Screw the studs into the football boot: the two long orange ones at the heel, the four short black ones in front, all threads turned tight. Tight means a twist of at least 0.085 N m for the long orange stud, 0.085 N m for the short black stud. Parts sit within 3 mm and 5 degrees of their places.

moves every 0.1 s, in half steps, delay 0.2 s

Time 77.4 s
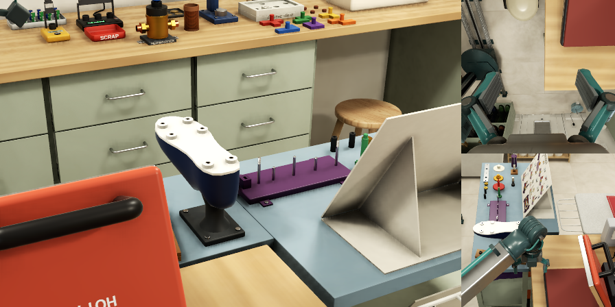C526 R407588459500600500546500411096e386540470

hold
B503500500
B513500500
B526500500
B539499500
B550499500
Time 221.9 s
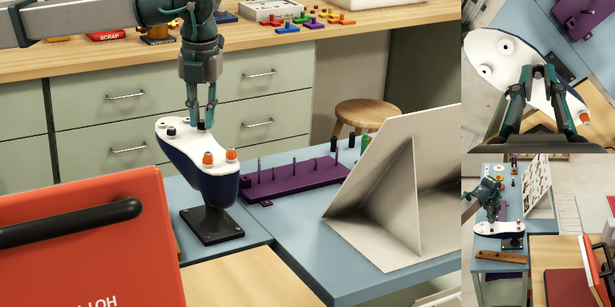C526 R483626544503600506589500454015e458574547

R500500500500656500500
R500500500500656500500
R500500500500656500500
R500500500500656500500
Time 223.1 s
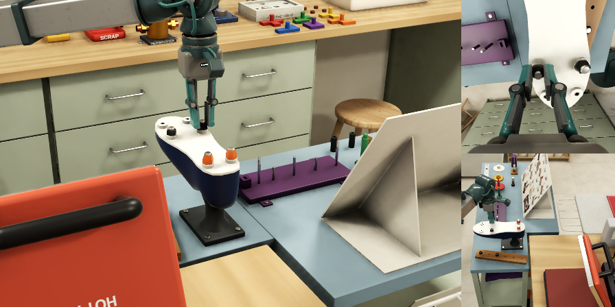C526 R483626544501600493401500483015e459575554

R500500500500656500500
R500500500500656500500
R500500500500654500500
R500500500500654498500
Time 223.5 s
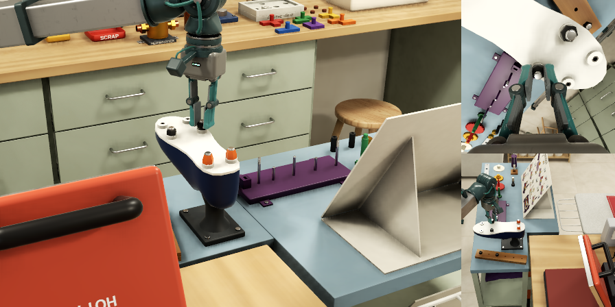C526 R483626544496600495421500562015e462574553

R500500500500648498500
R500500500500610500500
R500500500500566500500
hold
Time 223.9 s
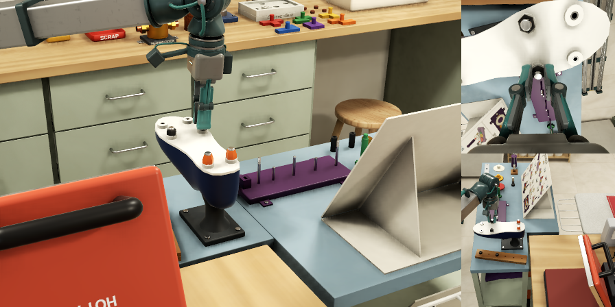C526 R483626544494600499487500599015e463574551

hold
hold
hold
R500500500500500500510
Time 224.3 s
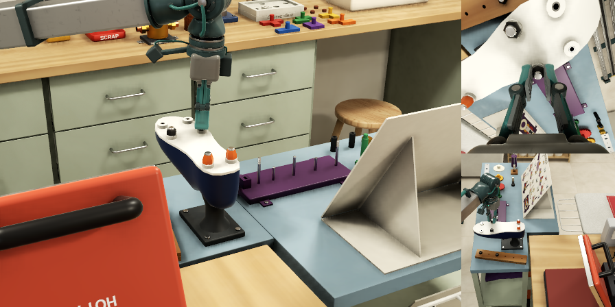C526 R483626544494600500499500600015e463574550

hold
hold
hold
R500500500500496500500
R500500500500472500500
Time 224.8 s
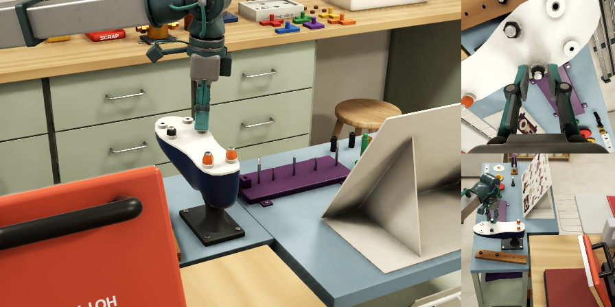C526 R483626545494600500499500600026e463574550

R500500500500442500500
R500500500500406498500
R500500500500376498500
R500500500502358498500
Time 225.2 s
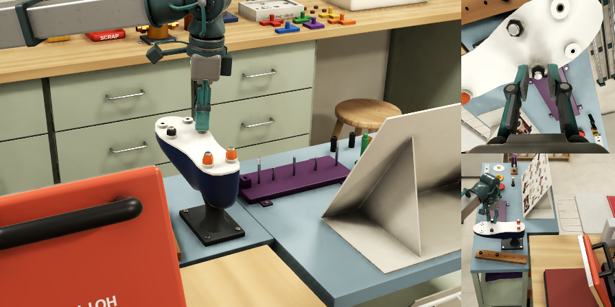C526 R483626544494600499483500598026e463574551

R500500502502348498500
R500500500504346498500
R500500500504344498500
R500500500504344498500
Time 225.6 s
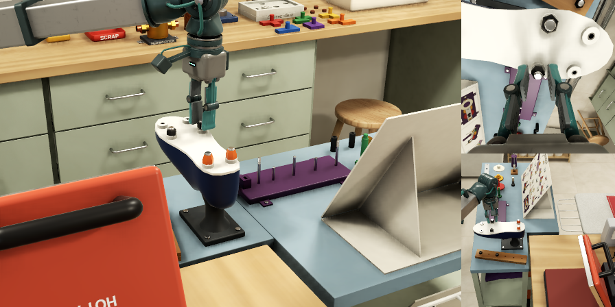C526 R483626544497600496421500561026e461574552

R500500500506344500500
R500500500506344500500
R500500498504346502500
R500500498502346502500
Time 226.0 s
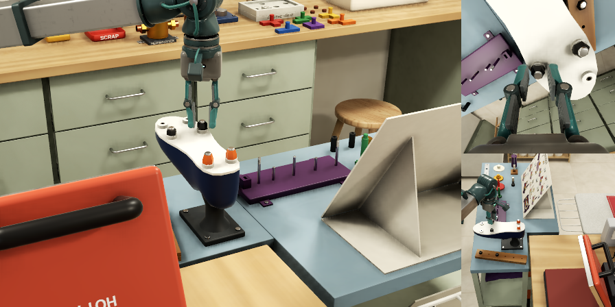C526 R483627545500600498402500483026e459574551

R500500500502344502500
R500500500500344502500
R500500500500344500500
R500500500500344500500
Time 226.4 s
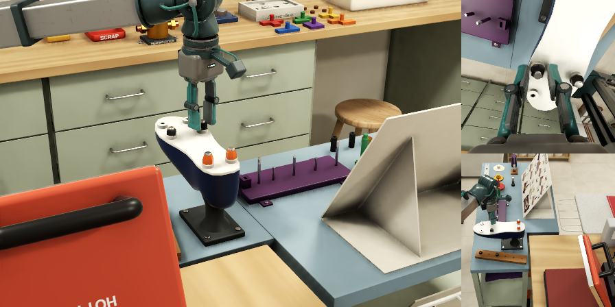C526 R483626544500600500446500416026e459574550

R500500500500344500500
R500500500500344500500
R500500500500344500500
R500500500500344500500
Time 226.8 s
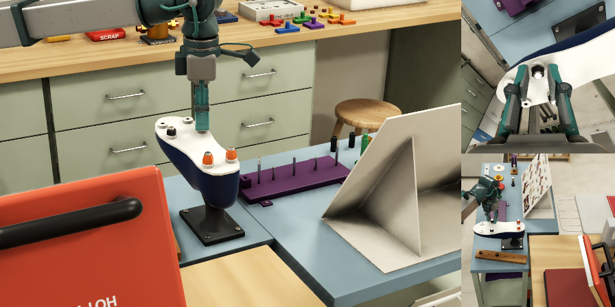C526 R483626544500600500526500404026e459574550

R500500500500344500500
R500500500498344500500
R500500500498344500500
R500500500500344500500
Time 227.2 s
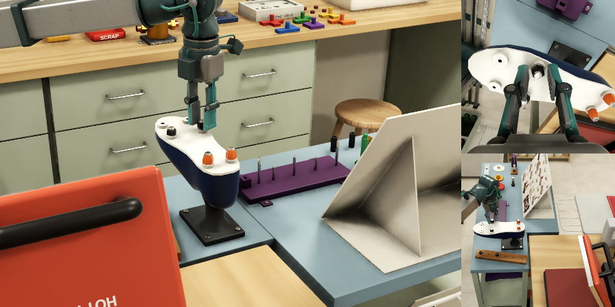C526 R483626544500600500589500455026e459574550

R500500500500352500500
R500500500500390500500
hold
hold
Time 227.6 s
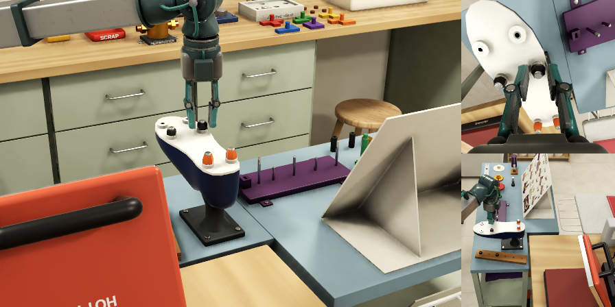C526 R483626544500600500594500534026e459574550

hold
hold
hold
R500500500500500500474
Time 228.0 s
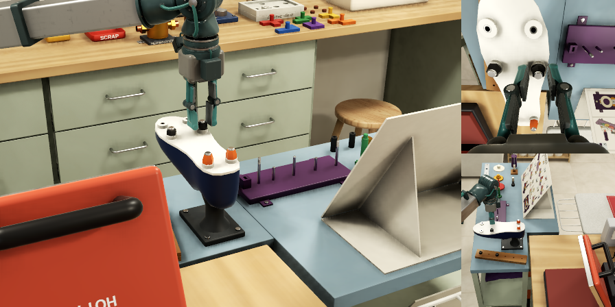C526 R483626544500600500586500551026e459574550

hold
hold
hold
hold
hold
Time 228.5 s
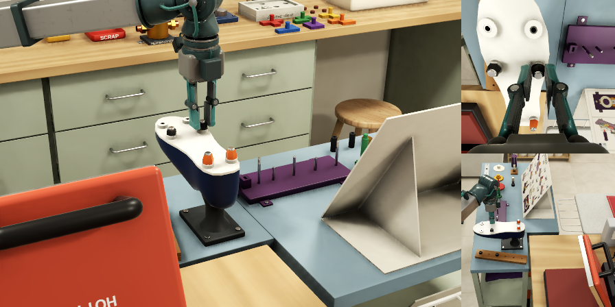C526 R483626544500600500586500551016e459574550

R500500500500504500500
R500500500500528500500
R500500500500558500500
R500500500500594500500
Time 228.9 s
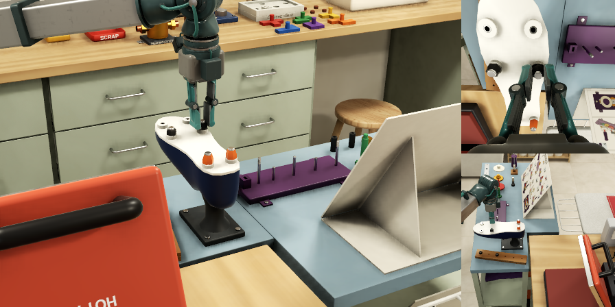C526 R483626544500600500588500548015e459574550

R500500500500624500500
R500500500500642500500
R500500500500650500500
R500500500500654500500
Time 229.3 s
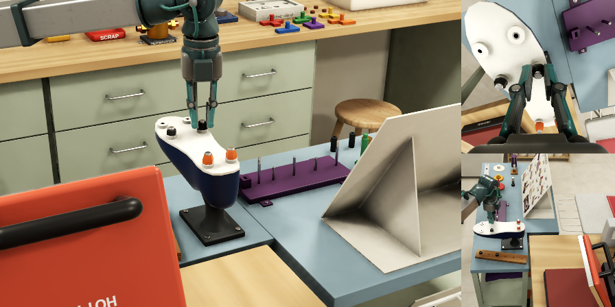C526 R483627544500600500600500493015e459574550

R500500500500656500500
R500500500500656500500
R500500500500656500500
R500500500500656498500
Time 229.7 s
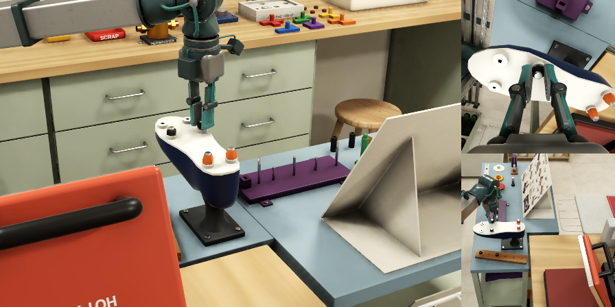C526 R483627544500600500563500422015e460574550

R500500500500656498500
R500500500500656498500
R500500500500656500500
R500500500500656500500
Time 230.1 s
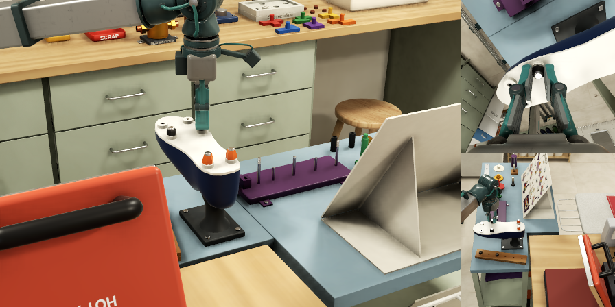C526 R483627544500600500485500401015e459575550

R500500500500656500500
R500500500500656500500
R500500500500656500500
R500500500500656500500
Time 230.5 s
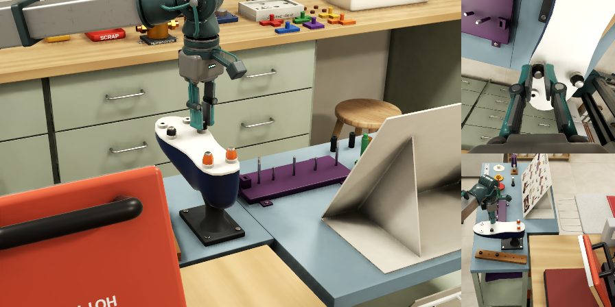C526 R483627544500600500417500445015e460575550

R500500500500656500500
R500500500500656500500
R500500500500650500500
R500500500500624500500
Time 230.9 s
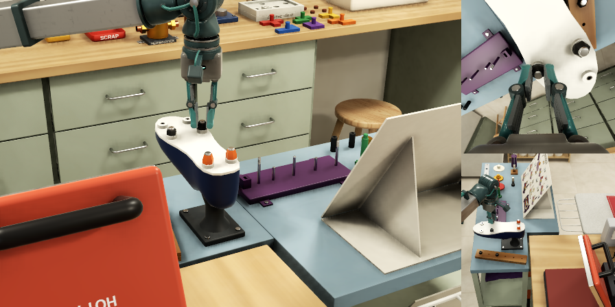C526 R483627544500600500403500525015e460575550

R500500500500594500500
R500500500500570500500
R500500500500558500500
R500500500500554500500
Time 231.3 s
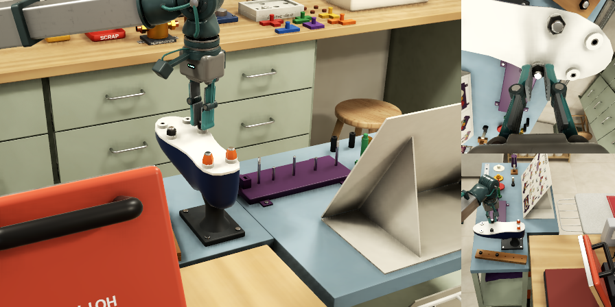C526 R483627544500600500433500574015e460575550

R500500500500558500500
R500500500500582500500
R500500500500604500500
R500500500500590500500
